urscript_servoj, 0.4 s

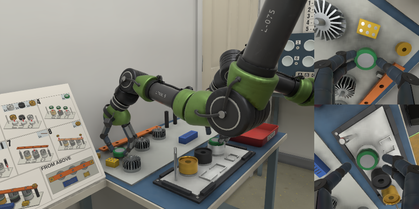R joints -46 -6 117 -38 -94 -118, 387 -14 73, 0 0 -100, -91 41 0, 60, tips 0 -39 146, 12 38 147, -12 38 147. L joints -6 14 87 -21 -66 -147, 627 194 32, 0 0 -100, 91 40 0, 36, tips 0 26 145, 12 -27 147, -12 -27 147. Torso joints 650. Base. Camera 2 701 375, 64 -73 -24, -75 -66 -4
servoj([-0.8093, -0.1055, 2.0491, -0.6650, -1.6439, -2.0611]) # right
rq_move(134) # right
set_thumb([0.000, -0.039, 0.146]) # right
set_index([0.012, 0.038, 0.147]) # right
set_middle([-0.012, 0.038, 0.147]) # right
servoj([-0.1116, 0.2478, 1.5152, -0.3635, -1.1475, -2.5668]) # left
rq_move(182) # left
set_thumb([0.000, 0.026, 0.145]) # left
set_index([0.012, -0.027, 0.147]) # left
set_middle([-0.012, -0.027, 0.147]) # left
set_torso([0.650])
set_base([0.000, 0.000, 0.0000])

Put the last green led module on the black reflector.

servoj([-0.6611, -0.0784, 2.2108, -0.6219, -1.7155, -2.2810]) # right
rq_move(132) # right
set_thumb([0.000, -0.040, 0.146]) # right
servoj([-0.1574, 0.0769, 1.8617, -0.3311, -1.3116, -2.6471]) # left
rq_move(212) # left
set_thumb([0.000, 0.014, 0.141]) # left
set_index([0.012, -0.017, 0.144]) # left
set_middle([-0.012, -0.017, 0.144]) # left
